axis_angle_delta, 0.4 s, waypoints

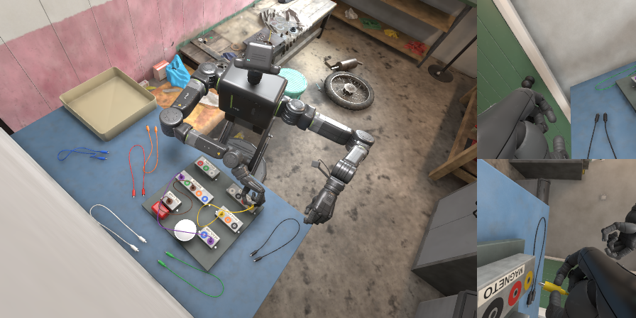R 546 248 93, 75 29 -59, -31 95 7, 1, tips 18 35 106, 19 56 108, 7 45 62, -10 43 56, -22 42 51. L 536 439 191, 37 -20 -91, -93 -1 -38, 11, tips 17 -29 106, 18 -65 108, 6 -43 74, -10 -40 66, -22 -39 60. Base. Camera 980 226 1103, -52 -10 -85, -40 91 13

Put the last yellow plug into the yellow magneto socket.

right position: 0.0 0.0 -1.5; rotation: -0.58 0.80 0.11 0.1; gripper: 0.0; thumb: 0.1 0.7 -0.4; index: 0.1 -0.8 -0.5; middle: 0.0 0.0 0.0; ring: -0.1 0.0 0.0; little: 0.0 0.0 0.0
left position: 0.0 0.0 0.0; rotation: 0.48 0.73 -0.49 0.1; gripper: 1.1; thumb: 0.0 0.0 0.0; index: 0.0 0.0 0.0; middle: 0.0 0.0 0.0; ring: 0.0 0.0 0.0; little: 0.0 0.0 0.1
base: 0.0 0.0 0.0
